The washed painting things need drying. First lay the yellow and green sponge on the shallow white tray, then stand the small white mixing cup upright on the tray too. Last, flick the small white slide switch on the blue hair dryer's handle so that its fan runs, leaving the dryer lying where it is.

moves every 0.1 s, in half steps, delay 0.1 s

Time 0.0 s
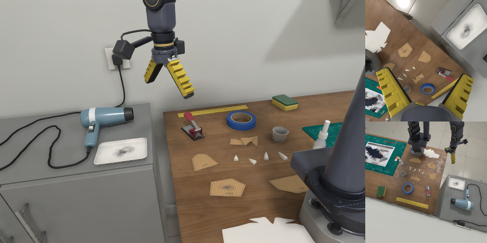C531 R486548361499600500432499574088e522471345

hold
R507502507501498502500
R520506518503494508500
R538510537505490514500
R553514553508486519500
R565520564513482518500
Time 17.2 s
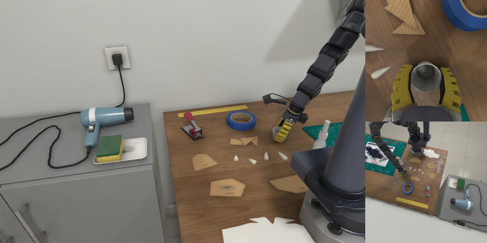C531 R575612409471595512537500593043e604518398

R474428494
R474440494
R479458498
R487480499
hold
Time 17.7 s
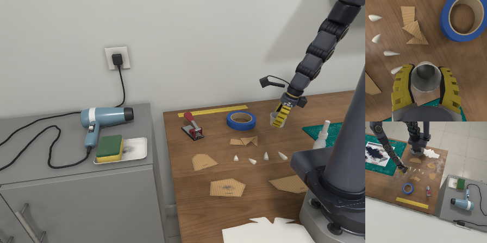C531 R569596408471595512537500593043e596503393

R500500500
hold
R500496500
R494482499
R485466496
R459454490499498498500
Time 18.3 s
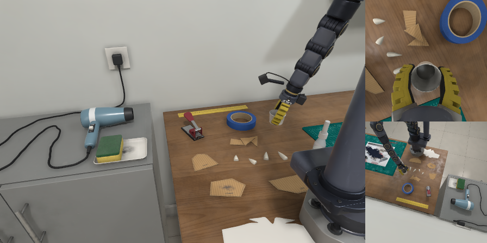C531 R568594408471595512537500593043e594500392

R432450484496496498500
R413456481496494498500
R403466478497494500500
R395474477497494500500
R395480477496494501500
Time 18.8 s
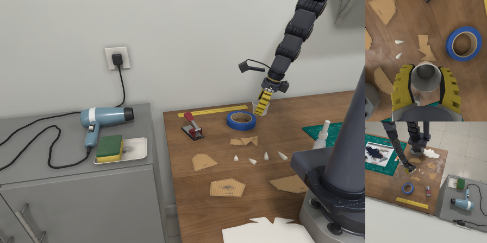C531 R549582404472596509533501594043e572489386

R395486477497492500500e407490473
R393488478500494500500
R393490478500494500500
R395492477498494501500
R393494478498494501500
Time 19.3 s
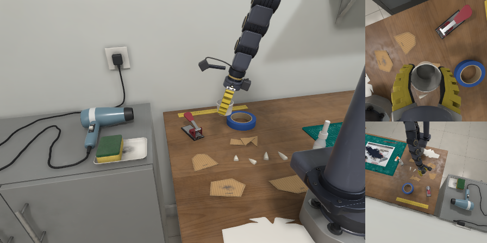C531 R520578397472596505527503596043e545486378

R392494479501494502500
R393496478503494500500
R392498479503494500500
R392502479502496503500
R392502479502496503500
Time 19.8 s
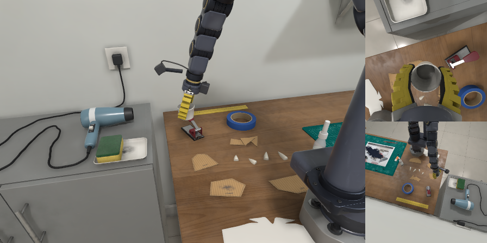C531 R491577391472596504521503598043e521490366

R391506482502494503500
R396514481502494503500
R402524484503496505500
R414534486503496505500
R441536490502496503500
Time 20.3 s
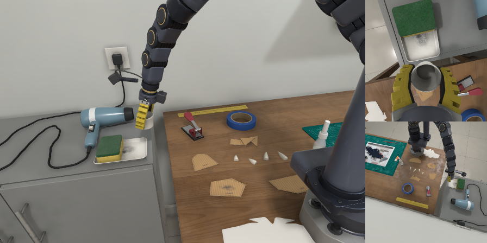C531 R462580384471595504516501599043e506501359

R472534498
R492522503
hold
hold
hold
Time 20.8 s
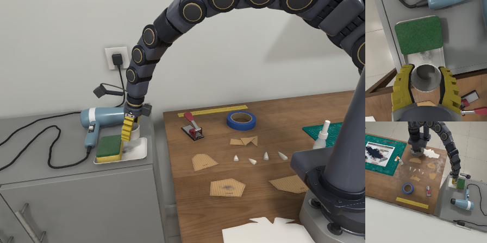C531 R454587382469595504515500599043e502509362

hold
hold
R500500503
hold
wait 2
R500512500
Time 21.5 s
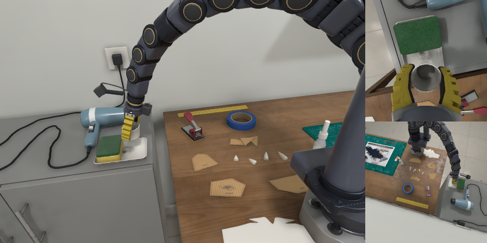C531 R454587383469595505515500599043e502509362

R502528499
R503542498
R503550498
R502546499
R500532500500500500512
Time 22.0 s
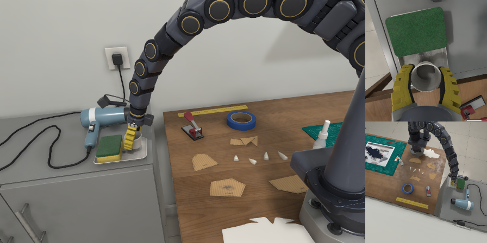C531 R454596383469595504515500599043e501515363

R500514500
hold
hold
hold
hold
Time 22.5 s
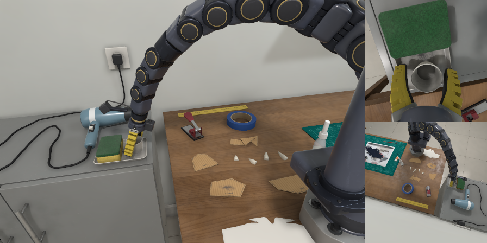C531 R454599383469595505515500599061e500518364

R500482500
R498460501
R493432505501498502500
R487416512502496503503
R467420526507490510500
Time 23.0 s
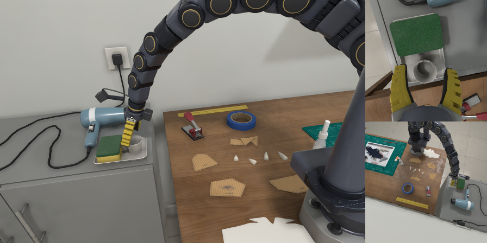C531 R453588383468595505514499599061e501512363

R444434542513484518503
R432458553515480524500
R430482557517478524500
R429498558519478523500
R425504556520480525505
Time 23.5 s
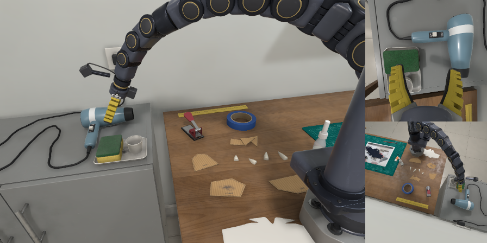C531 R438576396451587510499487599068e502510371

R428508554520482525500
R435510546521482522500
R451508538516486516500
R469506525511492512500
R482500513
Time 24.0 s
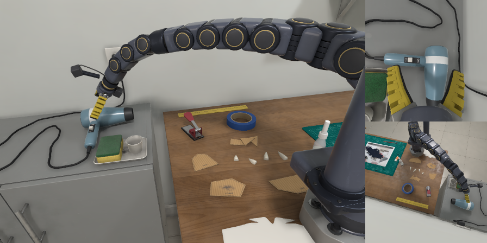C531 R422577409435575516489470595074e499527383

R494504502
hold
hold
R490508500500498500500
R483518500500496500500
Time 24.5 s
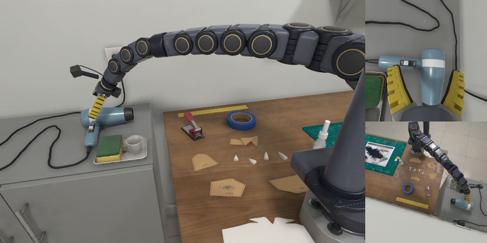C531 R421577410434573516488469594074e498530384

R476530500501496502500
R474544499500496500500
R481540501e484560494
R494534502e492532496
R497524500e496512498
